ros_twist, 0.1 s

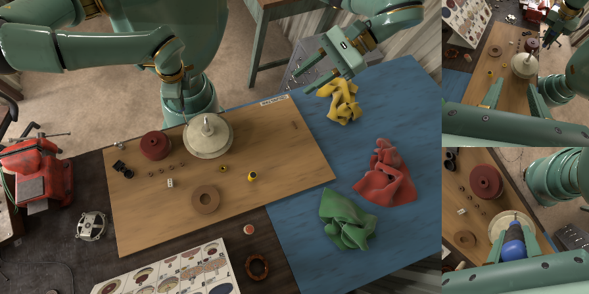R 360 -68 226, 0 -1 -100, -93 38 0, 29. L 501 237 359, -1 -71 -70, -100 1 0, 45. Base. Camera 770 -78 801, -36 13 -93, 34 94 0

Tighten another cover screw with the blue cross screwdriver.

right_twist: {linear: {x: -0.002, y: 0.007, z: -0.007}, angular: {x: -0.07, y: 0.02, z: 2.14}}
right_gripper: {position: 0.019}
left_twist: {linear: {x: 0.000, y: 0.000, z: 0.000}, angular: {x: 0.00, y: 0.00, z: 0.00}}
left_gripper: {position: 0.045}
cmd_vel: {linear: {x: 0.000, y: 0.000}, angular: {z: 0.00}}
